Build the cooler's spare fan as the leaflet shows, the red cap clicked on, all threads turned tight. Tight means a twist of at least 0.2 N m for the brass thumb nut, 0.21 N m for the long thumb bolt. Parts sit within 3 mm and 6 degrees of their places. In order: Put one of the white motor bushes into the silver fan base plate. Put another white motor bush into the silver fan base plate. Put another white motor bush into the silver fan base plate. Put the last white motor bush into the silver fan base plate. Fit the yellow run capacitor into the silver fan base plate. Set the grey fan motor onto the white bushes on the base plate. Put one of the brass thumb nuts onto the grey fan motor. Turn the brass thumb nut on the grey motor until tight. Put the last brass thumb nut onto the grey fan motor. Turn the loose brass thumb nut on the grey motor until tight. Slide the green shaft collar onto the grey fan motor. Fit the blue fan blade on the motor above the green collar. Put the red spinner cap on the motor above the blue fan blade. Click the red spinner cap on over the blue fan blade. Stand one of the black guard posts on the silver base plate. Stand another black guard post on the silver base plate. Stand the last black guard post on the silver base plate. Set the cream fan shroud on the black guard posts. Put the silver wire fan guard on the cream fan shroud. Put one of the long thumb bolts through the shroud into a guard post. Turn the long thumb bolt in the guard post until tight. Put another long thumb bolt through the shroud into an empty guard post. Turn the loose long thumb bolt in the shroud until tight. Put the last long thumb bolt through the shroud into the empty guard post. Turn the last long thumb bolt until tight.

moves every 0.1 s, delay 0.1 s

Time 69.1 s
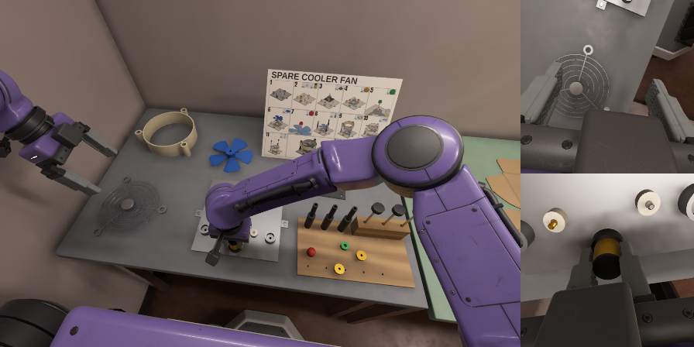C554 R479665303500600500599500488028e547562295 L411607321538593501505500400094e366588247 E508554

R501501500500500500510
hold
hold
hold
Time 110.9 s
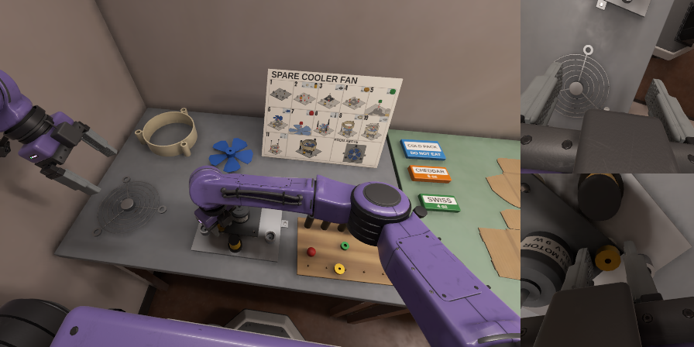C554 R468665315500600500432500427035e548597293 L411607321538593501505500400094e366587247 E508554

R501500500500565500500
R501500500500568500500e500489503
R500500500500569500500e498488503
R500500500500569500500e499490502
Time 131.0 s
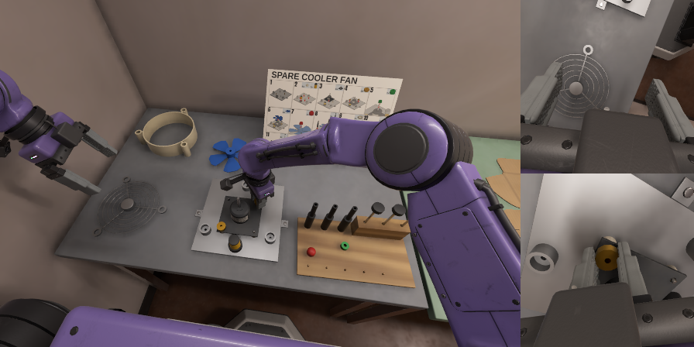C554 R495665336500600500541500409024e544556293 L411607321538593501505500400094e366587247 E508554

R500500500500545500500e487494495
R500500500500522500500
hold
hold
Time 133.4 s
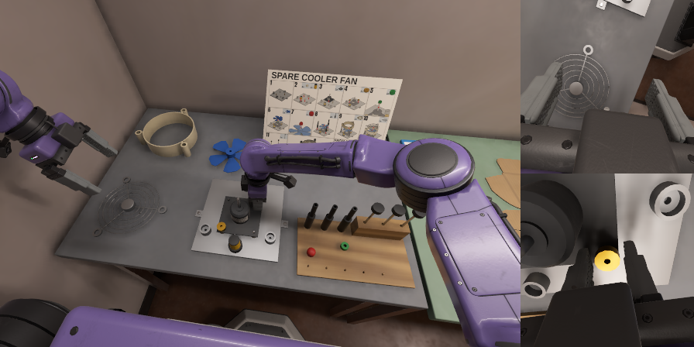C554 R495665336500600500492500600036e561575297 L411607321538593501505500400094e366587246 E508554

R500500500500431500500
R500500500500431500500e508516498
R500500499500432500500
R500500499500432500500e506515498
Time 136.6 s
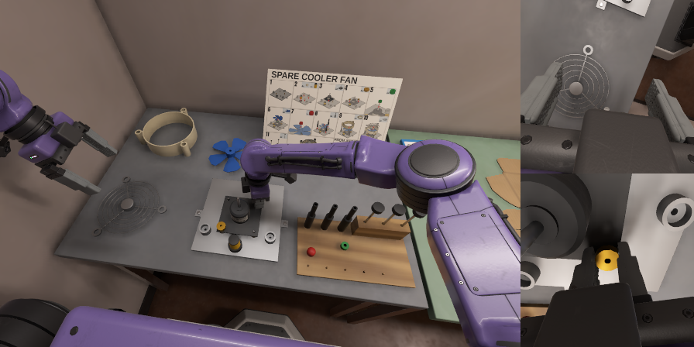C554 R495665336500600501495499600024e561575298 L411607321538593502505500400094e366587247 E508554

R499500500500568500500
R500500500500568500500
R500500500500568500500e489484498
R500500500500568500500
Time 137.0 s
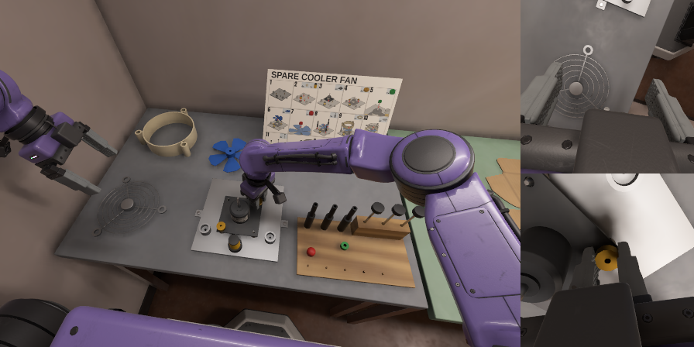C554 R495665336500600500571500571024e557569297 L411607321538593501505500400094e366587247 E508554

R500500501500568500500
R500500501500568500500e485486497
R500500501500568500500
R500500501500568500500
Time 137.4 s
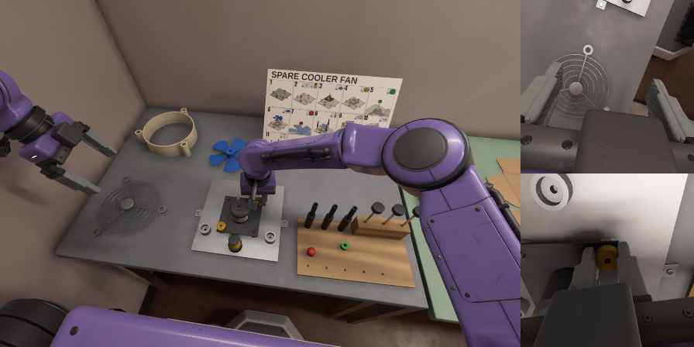C554 R495665336500600500600500494024e552563296 L411607321538593502505500400094e366587247 E508554

R500500501500568500500e482486495
R500500500500568500500
R500500500500568499500e482489494
R500500500500568499500
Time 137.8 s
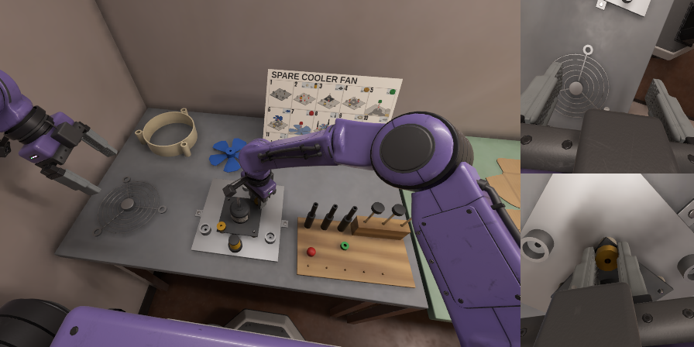C554 R495665336500600499562500421024e546558294 L411607321538593502505500400094e366587247 E508554

R500500500500564499500
R500500500500544499500
R500500500500522499500
hold
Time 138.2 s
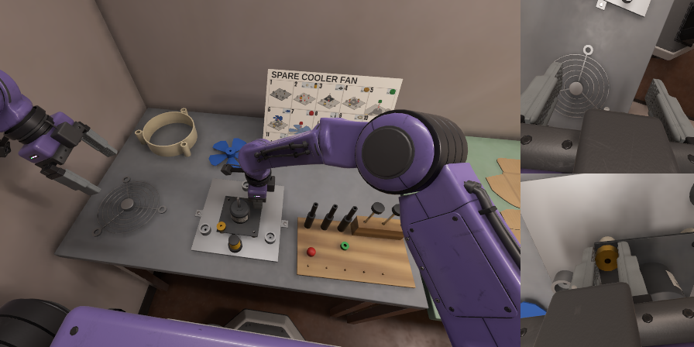C554 R495665336500600499490499401024e539555292 L411607321538593501505500400094e366587247 E508554

hold
hold
R500500500500476500512e510503503
R500500500500453500500
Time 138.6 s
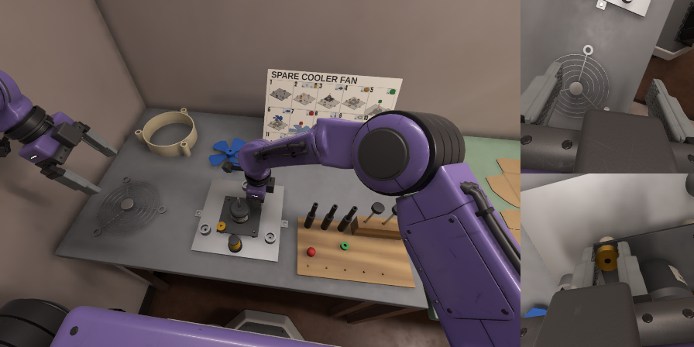C554 R495665336500600499485499401024e539554291 L411607321538593501505500400094e366587247 E508554

R501500500500435500500e522511508
R501500501500432500500
R501500500500432500500
R500500500500432500500e520514506
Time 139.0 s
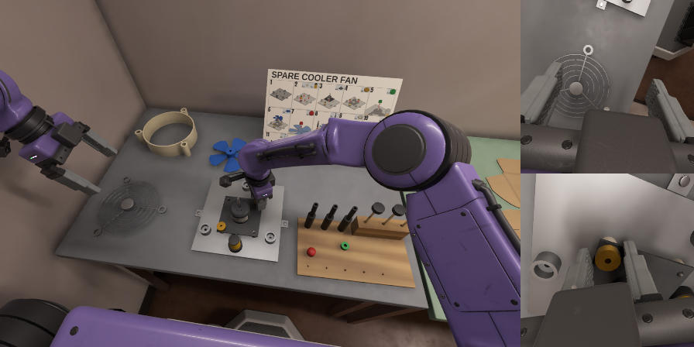C554 R495665336500600500549499413036e545558294 L411607321538593501505500400094e366587246 E508554

R500500500500432500500
R500500500500432500500
R500500500500432500500e517516504
R500500500500433500500
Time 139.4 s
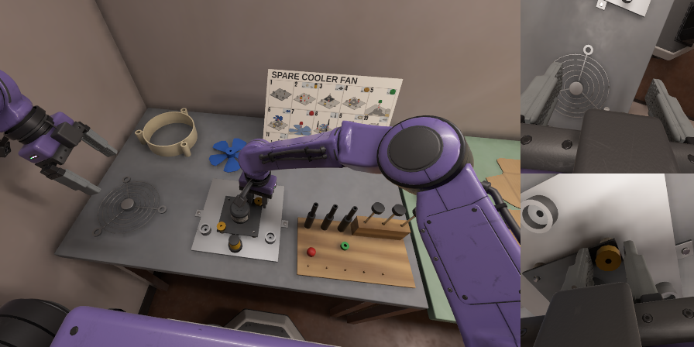C554 R495665336501600500598499479036e551563296 L411607321538593501505500400094e366587246 E508554

R500500500500433500500
R500500500500432500500e514517502
R500501499500432500500
R500501500500432500500
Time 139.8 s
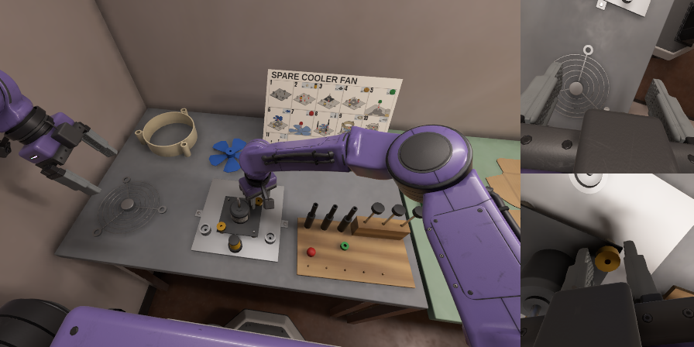C554 R495665336500600500581499558036e556568297 L411607321538593501505500400094e366587246 E508554

R500500500500432500500e510517501
R501500500500432500500
R501500500500432500500e510518500
R501500500500432500500
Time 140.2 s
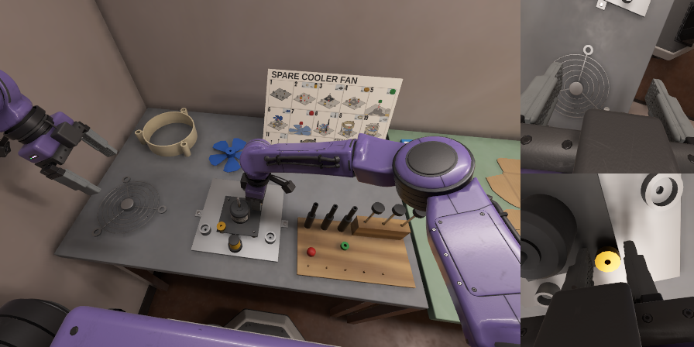C554 R495665336500600500510500599036e560574297 L411607321538593501505500400094e366587246 E508554

R500500500500432500500e507516499
R500500500500432500500
R500500500500432500500e504514499
R500500500500432500500e505514498
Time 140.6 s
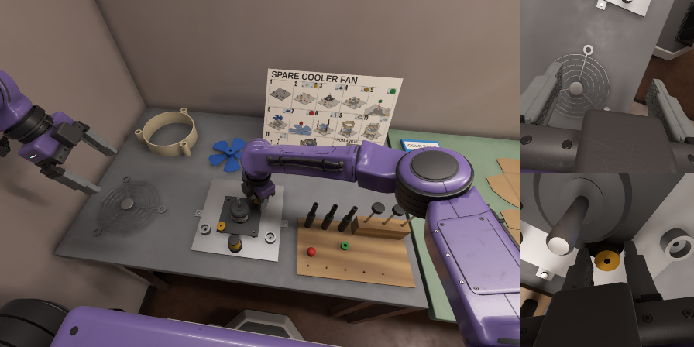C554 R495665336500600500432500574036e563580297 L411607321538593502505500400094e366587246 E508554

R499500499500432500500
R500500500500432500500e504514498
R500500500500432500500
R501500500500432500500e503514498
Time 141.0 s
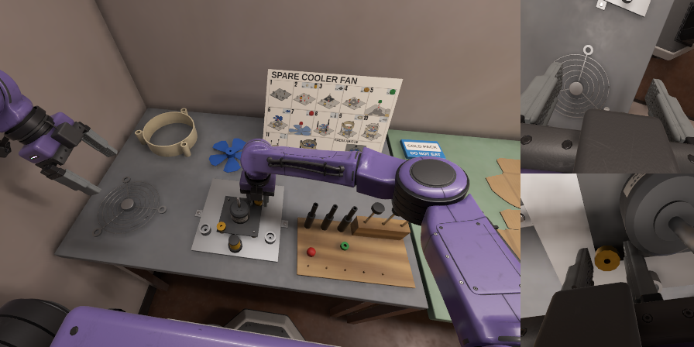C554 R494665336500600500400500498036e564584297 L411607321538593501505500400094e366587246 E508554

R500500500500432501500
R500500499500432501500e504513497
R500500500500432500500
R500500500500436500500e502511497
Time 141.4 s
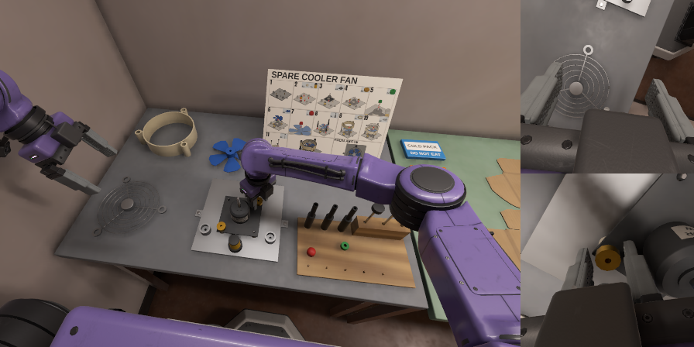C554 R495665336500600499435500424036e565589296 L411607321538593501505500400094e366587246 E508554

R500500500500456500500
R500500499500478500500
hold
hold
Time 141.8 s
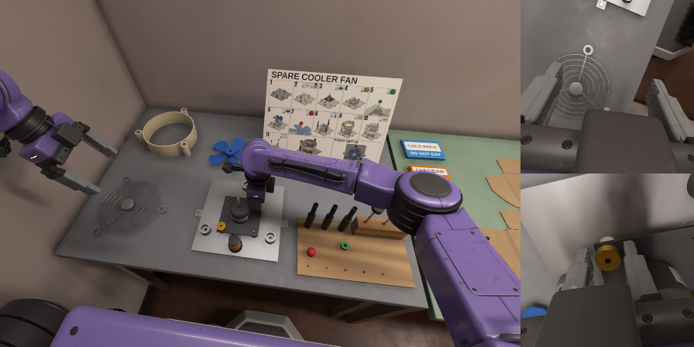C554 R495665336500600500489500401036e566592295 L411607321538593501505500400094e366587246 E508554

hold
R500500500500524500482
R500500500500547500500e500494501
R500500500500564500500
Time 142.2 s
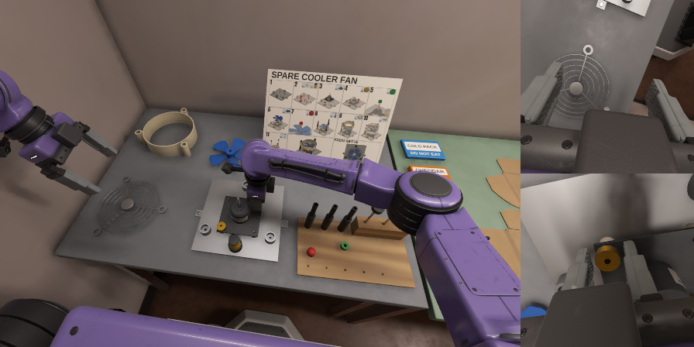C554 R495665336500600500484500401035e566591295 L411607321538593501505500400094e366587246 E508554

R500500500500567500500e498492502
R500500500500568500500
R500500500500568500500e498490502
R500500500500568500500
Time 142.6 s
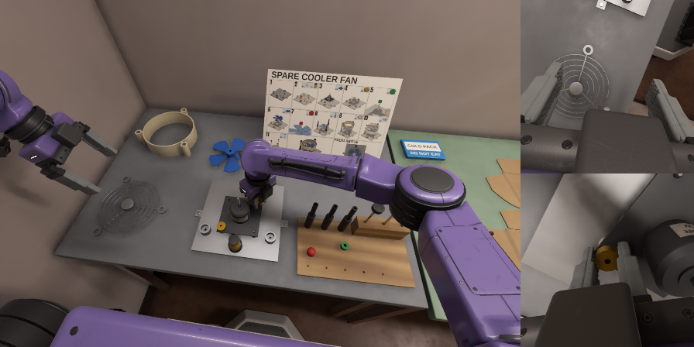C554 R495665336500600500418500443024e565588296 L411607321538593501505500400094e366587247 E508554

R500500500500568500500e497489502
R500500500500568500500
R500500500500568500500e498489501
R500500500500568500500
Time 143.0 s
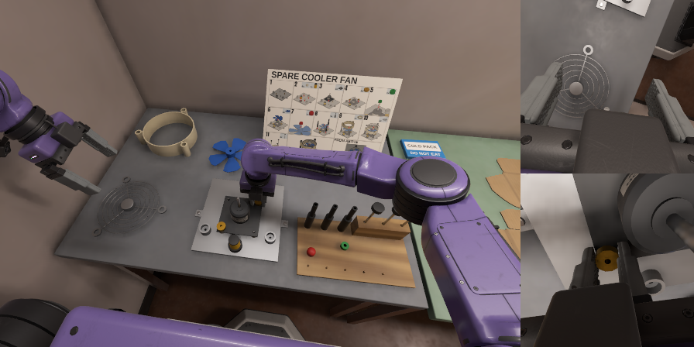C554 R495665336500600500403500524024e564583297 L411607321538593502505500400094e366587247 E508554

R500500500500568500500e496487501
R500500500500568500500
R500500500500568500500e494487501
R500500500500568500500
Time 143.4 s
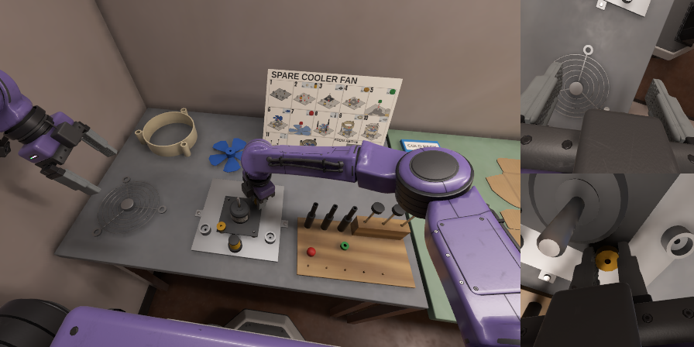C554 R495665336499600500453500588024e562578297 L411607321538593502505500400094e366587247 E508554

R500500500500568500500e491487501
R500500500500568500500
R500500500500568500500e489485500
R500500500500568500500
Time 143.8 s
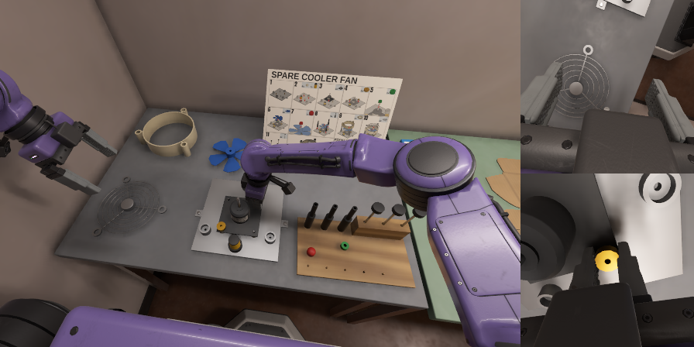C554 R495665336500600500535500594024e560573297 L411607321538593502505500400094e366587247 E508554

R500500500500568500500e488486499
R500500500500568500500
R500500500499567500500e487487498
R500500500500567500500
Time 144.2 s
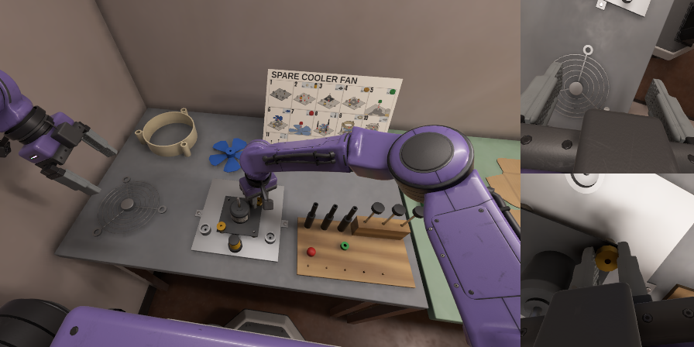C554 R495665336500600501593500536024e555567297 L411607321538593501505500400094e366587247 E508554

R500500500500568500500e486487497
R500500500500568500500
R500500500500568500500
R500500500500567500500
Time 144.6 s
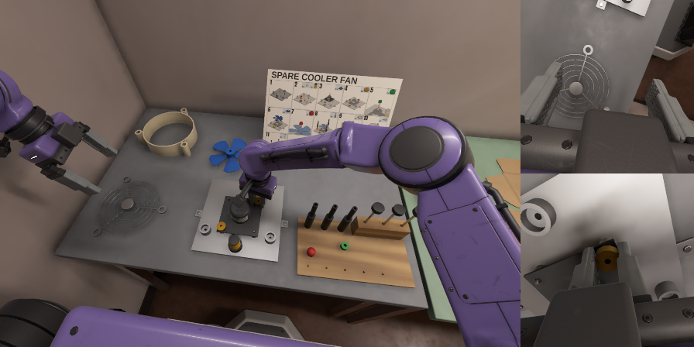C554 R495665336500600500589500455024e550562296 L411607321538593501505500400094e366587247 E508554

R500500500500568500500e480489495
R500500500500568499500
R500500500500564499500
R500500500500544500500
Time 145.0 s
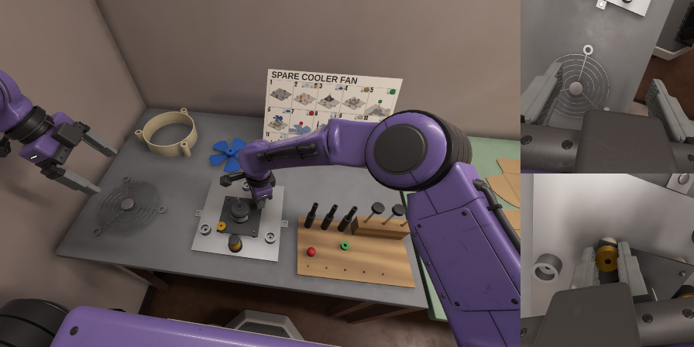C554 R495665336500600500526500403024e544557293 L411607321538593501505500400094e366587247 E508554

R500500500500522500500
hold
hold
hold
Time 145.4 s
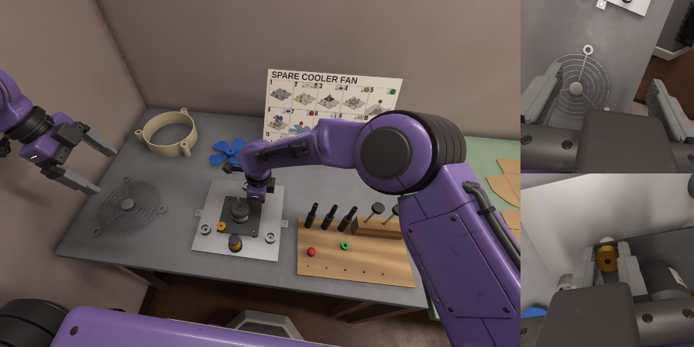C554 R495665336500600500487500401024e540555292 L411607321538593501505500400094e366587247 E508554

R500500500500476500512e510505504
R500500500500453500500
R500500500500435500500
R501500500500433500500e519512507
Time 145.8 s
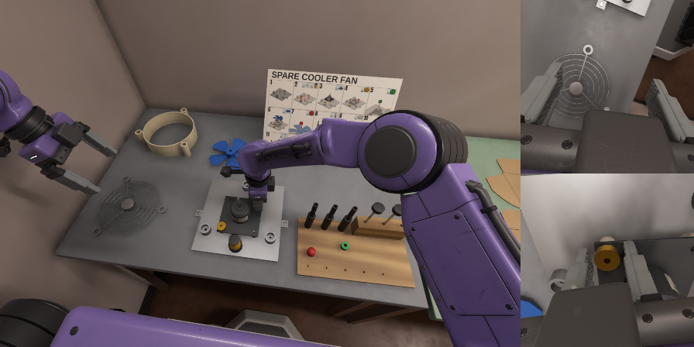C554 R495665336500600500511500401036e542556293 L411607321538593502505500400094e366587247 E508554

R500500500500432500500
R500500500500432500500e521517507
R500500500500432500500
R501500501500433500500
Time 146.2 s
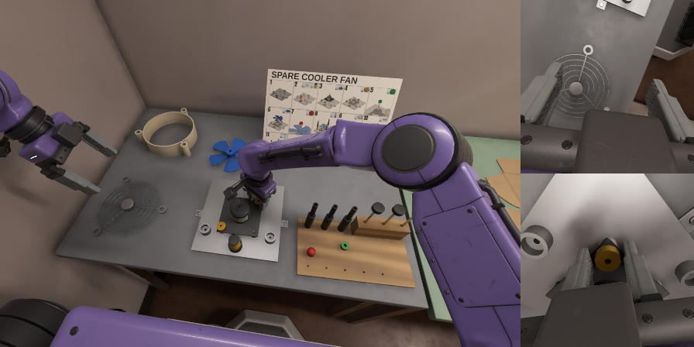C554 R494665336500600500581500442036e549561295 L411607321538593501505500400094e366587246 E508554

R501500500500433500500e515516504
R500500500500432500500
R500500499500432500500e515518503
R500500500500432500500
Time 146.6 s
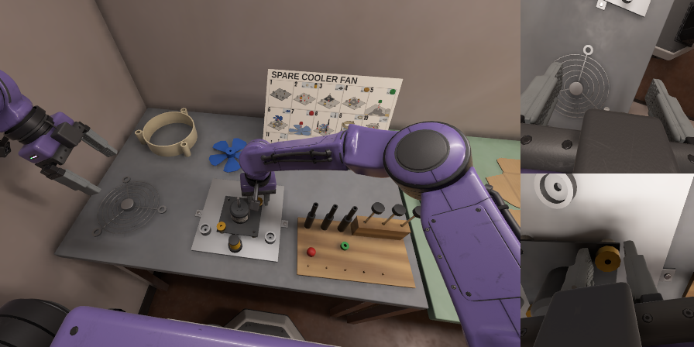C554 R495665336500600500598500522036e555566297 L411607321538593501505500400094e366587246 E508554

R500500500500432500500e512519502
R500500500500432500500
R500501500500432500500
R500500500500433500500e509515500 Le500500500
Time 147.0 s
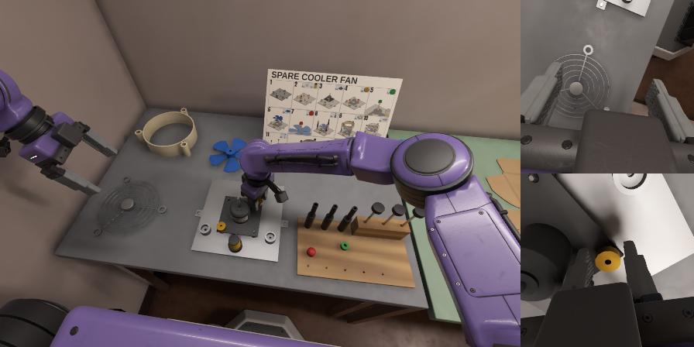C554 R495665336500600500549500587036e559573297 L411607321538593501505500400094e366587246 E508554

R500500500500433500500
R500500500500432500500e509518499
R500500500500432500500
R500500500500432500500
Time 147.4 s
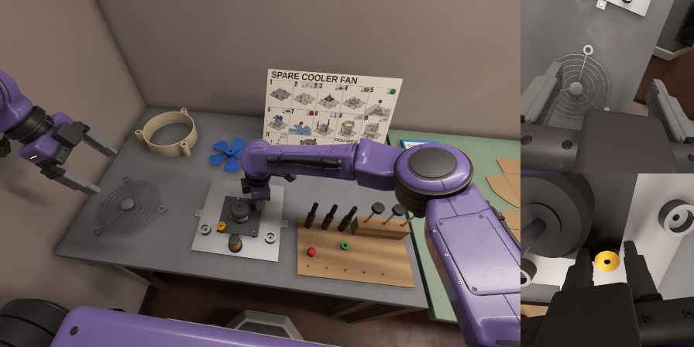C554 R495665336500600500468500595036e562578297 L411607321538593501505500400094e366587246 E508554

R500500500500432500500e506513498
R500501499500432500500
R500500499500432500500e507515497
R500500500500432500500
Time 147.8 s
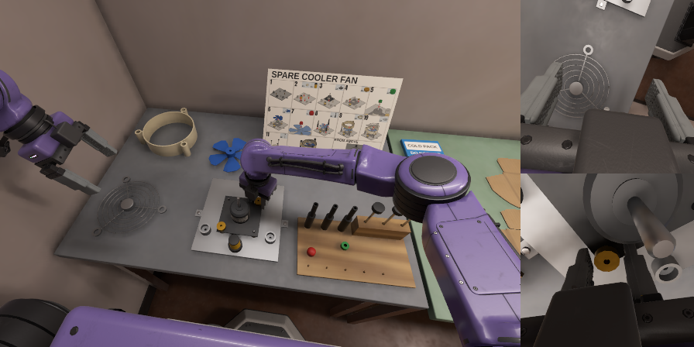C554 R495665336500600500408500539036e564583297 L411607321538593501505500400094e366587247 E508554

R500500500500432501500e504513498
R501500500500433500500
R501500500500433500500e504513497
R500500500500432500500
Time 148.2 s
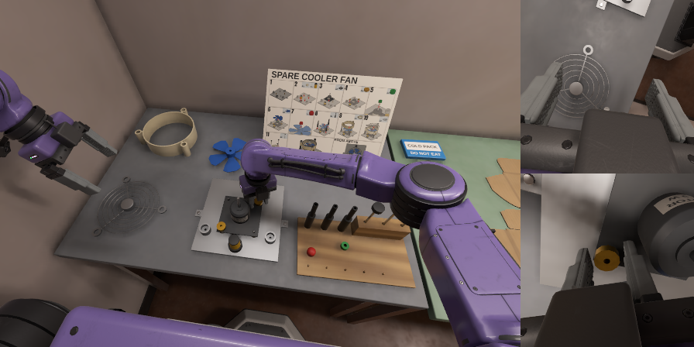C554 R495665336500600500410500457036e565587296 L411607321538593501505500400094e366587246 E508554

R500500500500432500500e502513497
R500500500500436500500
R500500499500455500500
hold
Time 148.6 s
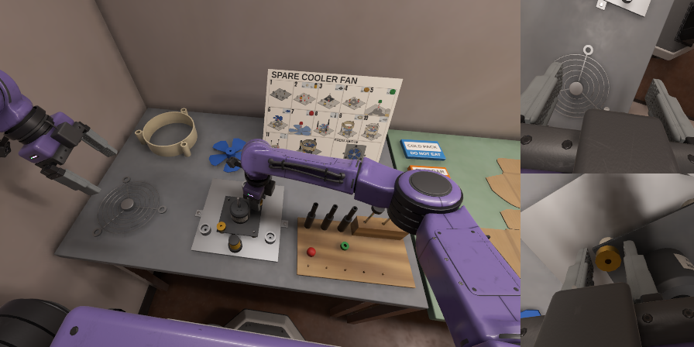C554 R495666336500600500471500404036e566591295 L411607321538593501505500400094e366587246 E508554

hold
hold
hold
R500500500500524500479e500499500
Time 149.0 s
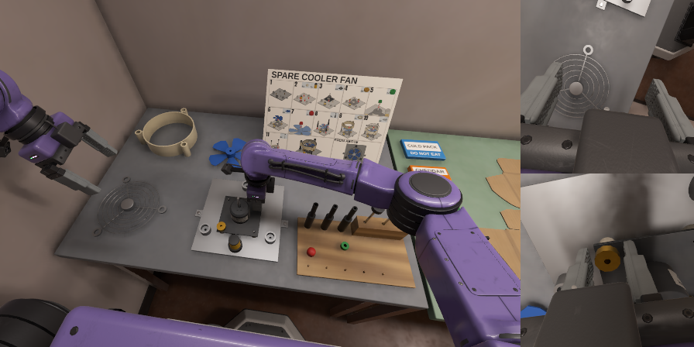C554 R495666336500600500490500401036e566591295 L411607321538593501505500400094e366587246 E508554

R500500500500548500500
R500500500500566500500e498493502
R500500500500569500500
R500500500500570500500e498491502
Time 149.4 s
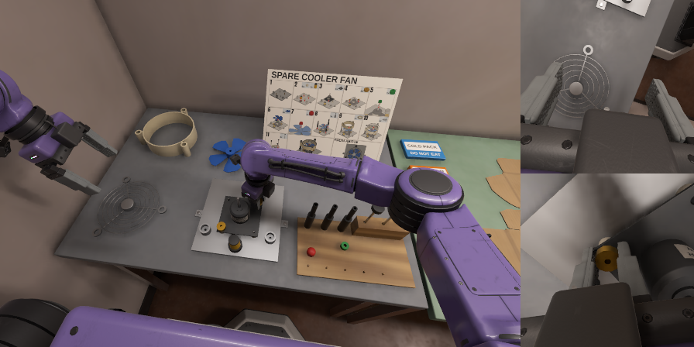C554 R495666336500600500438500421024e565590296 L411607321538593501505500400094e366587247 E508554

R500500500500570500500
R500500500500570500500e498489502
R500500500500570500500
R500500500500570500500e497488502
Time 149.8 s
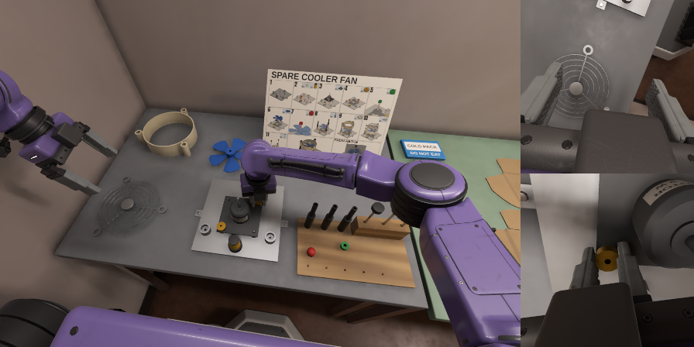C554 R495666336500600500400500496024e564586297 L411607321538593501505500400094e366587247 E508554

R500500500500570500500
R500500500500570500500e497489501
R500500500500569500500
R500500500500569500500
